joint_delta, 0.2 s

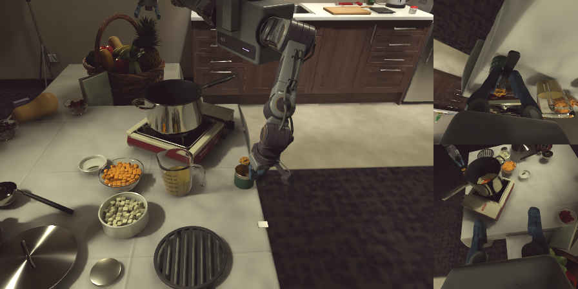R joints 142 87 80 122 64 -38 86, 341 -245 389, 41 70 -59, 89 -45 9, 72. L joints 121 50 -9 66 9 -60 -154, 349 500 94, -5 -34 -94, 99 -17 1, 12. Torso joints 552. Base. Camera 816 1002 669, -45 -69 -57, -84 54 1

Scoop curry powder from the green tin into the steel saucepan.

R499502499502499501499500 L492523578486646508403488 T501 B500500500
